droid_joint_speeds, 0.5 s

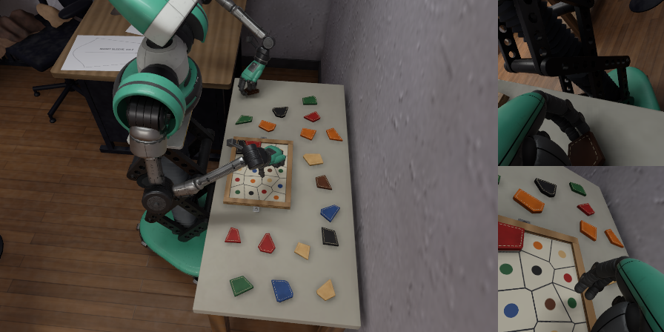R joints -4 18 -6 127 45 -84 -36, 362 -117 81, 4 6 -100, 53 85 8, 62, tips 15 8 124, 24 85 126, 6 86 126, -10 41 64, -21 38 58. L joints 34 86 -65 108 112 -75 -121, 244 352 23, 1 0 -100, 65 76 1, 41, tips 15 -18 124, 23 -74 125, 6 -74 125, -10 -40 63, -21 -39 57. Torso joints 349. Base. Camera 372 -967 1196, -6 60 -79, 100 10 0

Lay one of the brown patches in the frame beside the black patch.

[0.07, 0.01, 0.47, -0.28, -0.20, 0.14, 0.32, 0.35, 0.000, 0.000, 0.000, 0.000, 0.000, 0.000, 0.000, 0.000, 0.000, 0.001, -0.002, 0.003, -0.001, 0.003, 0.003, 0.17, -0.28, 0.10, 0.35, -0.17, -0.29, 0.38, 0.72, 0.000, 0.000, 0.000, 0.000, 0.000, 0.000, 0.000, 0.000, 0.000, 0.000, 0.000, -0.005, 0.000, 0.000, -0.006, -0.001, 0.000, 0.000, 0.000]
